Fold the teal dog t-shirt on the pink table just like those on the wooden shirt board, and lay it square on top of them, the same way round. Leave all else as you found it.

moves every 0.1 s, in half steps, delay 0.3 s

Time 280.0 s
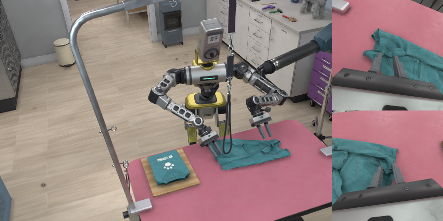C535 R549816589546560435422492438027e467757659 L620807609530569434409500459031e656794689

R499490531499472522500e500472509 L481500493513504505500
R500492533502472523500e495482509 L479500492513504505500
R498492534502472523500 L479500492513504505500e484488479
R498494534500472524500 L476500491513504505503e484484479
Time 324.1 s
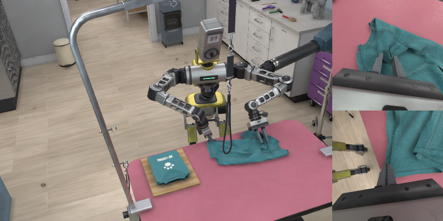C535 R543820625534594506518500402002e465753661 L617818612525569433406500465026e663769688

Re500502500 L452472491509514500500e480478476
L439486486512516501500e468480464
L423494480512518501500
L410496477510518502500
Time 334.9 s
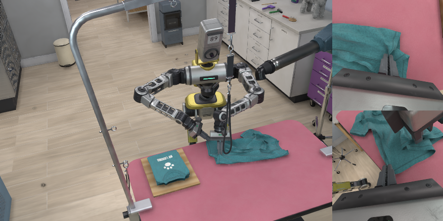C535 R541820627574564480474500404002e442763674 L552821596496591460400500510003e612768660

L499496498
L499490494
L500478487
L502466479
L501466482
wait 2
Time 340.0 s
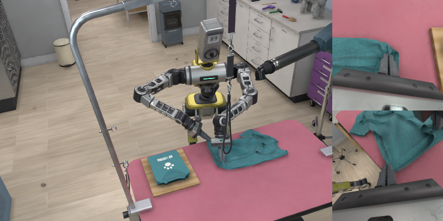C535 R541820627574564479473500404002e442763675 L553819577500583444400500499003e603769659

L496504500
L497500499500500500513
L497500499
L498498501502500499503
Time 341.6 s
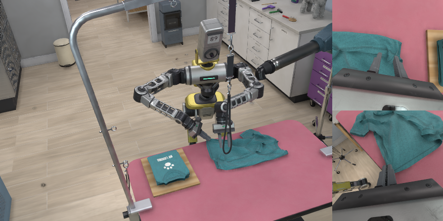C535 R541820627574564479473500404002e442763675 L557802587504586450400500492033e611760660

L565492556521524493500
L561496558523524492500
L557498558522526490500
L556498556522526490500
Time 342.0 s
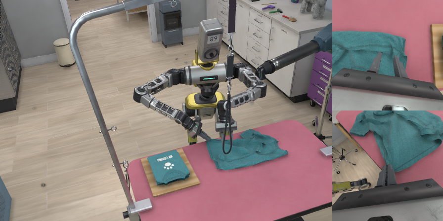C535 R540820627574564479473500404002e442763675 L563802592503589455400503499033e617759661

L554500555522524490500
L550500552523524492500
L546500552523524492500
L544502553522524490500
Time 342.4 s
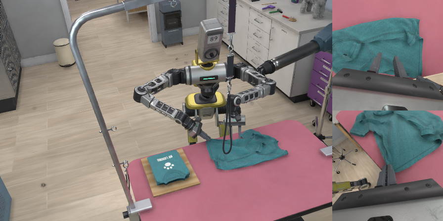C535 R541820627574564479473500404002e442763675 L575801604502595469402508518033e630758665

L541506552522524490500e527490516
L541508552522524490500e527494516
L540510550523524492500
L538512551523524492500
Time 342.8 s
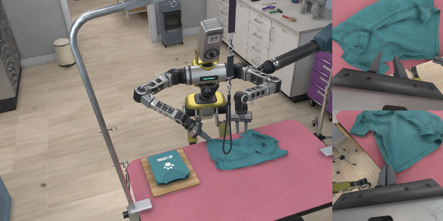C535 R541820627574564479473500404002e442763675 L585801615504599484408510537033e639758669

L536514550522524490500
L534516550522524490500e517494512
L533518549522524490500e515484513
L531518548523524492500e516482515
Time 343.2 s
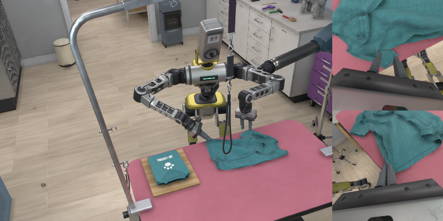C535 R541820627574564479473500404002e442763675 L594803626509600498417509554033e644758672

L528520547523524492500e509486509
L524520544520522491500e509486509
L514514526513514494500e505488506
L504504509
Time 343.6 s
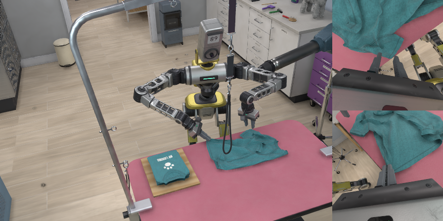C535 R541820627574564479473500404002e442763675 L601807636517598512428504570033e648756675

hold
hold
L501524506
L501546513
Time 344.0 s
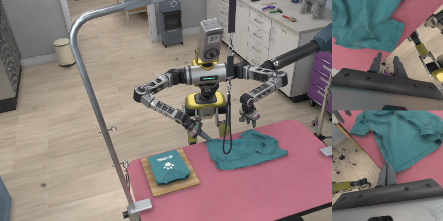C535 R541820627574564479473500404002e442763675 L604810642523595519436500577033e649753676

L503554516
L502546514
L502534510
L502522505500500500493
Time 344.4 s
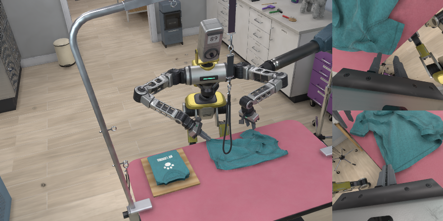C535 R541820627574564479473500404002e442763675 L605816644523595519436500577033e650756676

L503510503
L503504501500500500486
L502502499
L501502497500500500491
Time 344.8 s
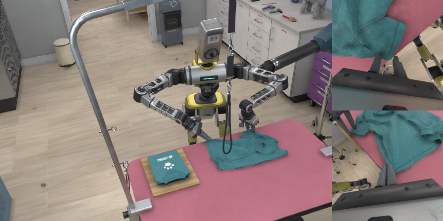C535 R541820627574564479473500404002e442763675 L605822646523595519436500577026e651759677

L503500497
L501500497500500500503
hold
L502502499500500500495
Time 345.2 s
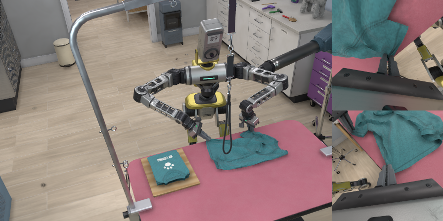C535 R541820627574564479473500404002e442763675 L606822646523595519436500577006e651759677

hold
hold
hold
hold
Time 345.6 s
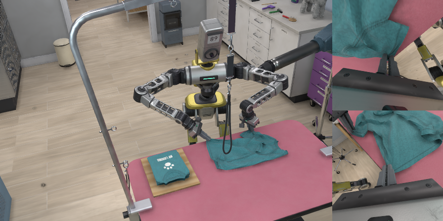C535 R541820627574564479473500404002e442763675 L606822645523596519436500577002e651759677

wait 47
L500500500
L501494502
L502488504
L504478509
L506470513
L504478509
hold
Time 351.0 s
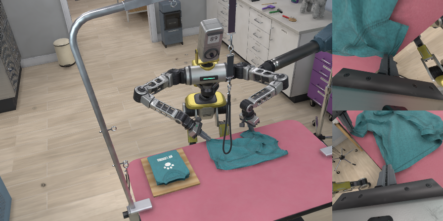C535 R541820627574564479473500404002e442763675 L606821646523595519436500577002e651759677

hold
hold
R498500501502496508500 L503502507500502500500
R498502501502492514500 L504502514500504500500
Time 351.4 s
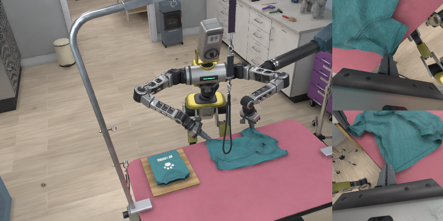C535 R541820627574564479473500404002e442763675 L607817647523596519436500577002e653757679

R499502503503492516500 L506502517502506499500
R499502503503492516500 L505502515501506497500
R498502501504490518500 L505502515501504497500
R499502503504490518500 L506502517502504499500
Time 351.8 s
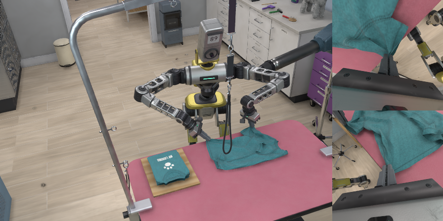C535 R540820627570569483477499403002e443761674 L607817649523595519438500578002e654757679

R499502503503492516500 L506502517502504499500
R498502501503492516500 L506502517502504499500
R498502501503490516500 L503502516502506499500
R499502503503490516500 L505504515
